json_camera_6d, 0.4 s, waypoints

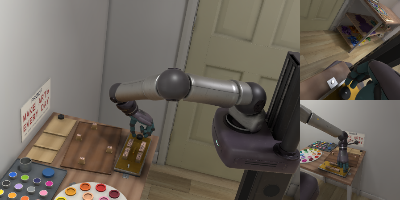R -42 139 1659, -14 85 51, 95 -2 31, 31, tips 15 24 125, 23 70 125, 7 70 125, -10 40 66, -22 39 60. Base. Camera 1005, 14 -85 -51
{"arm": {"position": [-0.042, 0.139, 1.659], "rotation": [-0.271, -0.526, 0.807, 0.952, -0.021, 0.306], "gripper": 0.031, "thumb": [0.015, 0.024, 0.125], "index": [0.023, 0.070, 0.125], "middle": [0.007, 0.070, 0.125], "ring": [-0.010, 0.040, 0.066], "little": [-0.022, 0.039, 0.060]}, "base": [0.000, 0.000, 0.000]}

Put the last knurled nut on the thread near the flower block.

{"arm": {"position": [-0.087, 0.109, 1.658], "rotation": [-0.517, -0.501, 0.694, 0.844, -0.163, 0.512], "gripper": 0.032, "thumb": [0.015, 0.024, 0.125], "index": [0.023, 0.070, 0.125], "middle": [0.007, 0.070, 0.125], "ring": [-0.010, 0.040, 0.065], "little": [-0.021, 0.039, 0.060]}, "base": [0.000, 0.000, 0.000]}
